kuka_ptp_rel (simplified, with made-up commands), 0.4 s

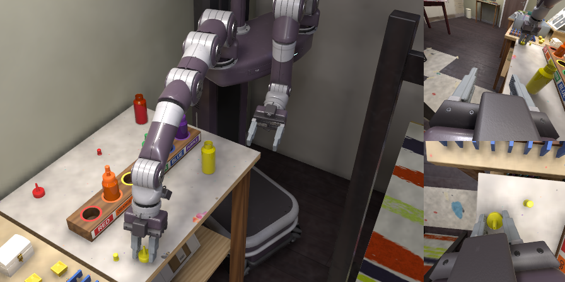R joints 55 88 -1 27 -1 50 0, 424 -720 22, 15 -23 -96, -82 -57 1, 33. L joints -56 53 28 103 -1 -78 0, 347 -253 95, 52 -82 -26, -84 -54 0, 68. Torso joints 717. Base. Camera 1146 -1083 997, -61 49 -62, 63 78 0

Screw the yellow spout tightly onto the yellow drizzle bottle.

R: PTP_REL {A1 -0.36, A2 -25.35, A3 14.91, A4 23.73, A5 2.09, A6 -9.56, A7 -21.17}
R: GRIP(0.0)
L: PTP_REL {A1 0.00, A2 -0.01, A3 -0.03, A4 -0.01, A5 0.00, A6 0.06, A7 0.00}
